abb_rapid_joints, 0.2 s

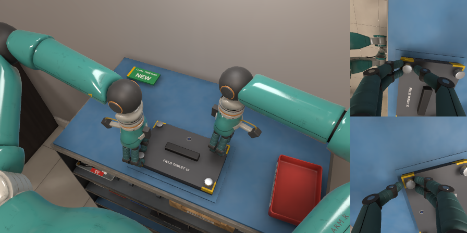R joints 128 61 -85 108 105 -84 -94, 477 -102 53, -1 0 -100, -98 21 1, 24, tips 0 -21 146, 12 20 146, -12 21 147. L joints 136 65 -89 132 -73 77 97, 360 97 52, 0 0 -100, 100 6 0, 21, tips 0 19 145, 12 -19 146, -12 -19 146. Torso joints 357. Base. Camera 64 -163 700, 55 27 -79, 41 -91 -4
T_ROB_R: MoveAbsJ [128.0,61.0,-85.3,108.1,105.5,-84.3,-94.2], vmax, fine, tool0;
T_ROB_R: g_MoveTo 24.2;
T_ROB_R: Set_thumb [0.0,-20.6,145.6];
T_ROB_R: Set_index [11.5,20.1,146.4];
T_ROB_R: Set_middle [-11.5,21.2,146.6];
T_ROB_L: MoveAbsJ [135.7,65.1,-89.0,132.5,-72.7,77.0,97.1], vmax, fine, tool0;
T_ROB_L: g_MoveTo 20.7;
T_ROB_L: Set_thumb [0.0,19.1,145.1];
T_ROB_L: Set_index [11.5,-18.8,145.9];
T_ROB_L: Set_middle [-11.5,-18.6,146.4];
Set_torso [356.8];
Set_base [0.0,0.0,0.0];

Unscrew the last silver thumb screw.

T_ROB_R: MoveAbsJ [129.6,61.3,-87.4,108.3,106.3,-83.2,-65.7], vmax, fine, tool0;
T_ROB_R: g_MoveTo 24.3;
T_ROB_R: Set_thumb [0.0,-20.7,145.5];
T_ROB_R: Set_index [11.5,20.0,146.4];
T_ROB_R: Set_middle [-11.5,19.8,146.5];
T_ROB_L: MoveAbsJ [134.0,64.7,-86.7,132.3,-73.2,78.5,69.3], vmax, fine, tool0;
T_ROB_L: g_MoveTo 22.6;
T_ROB_L: Set_thumb [0.0,20.4,145.1];
T_ROB_L: Set_index [11.5,-19.1,146.9];
T_ROB_L: Set_middle [-11.5,-19.0,146.4];
Set_base [0.1,0.1,0.0];
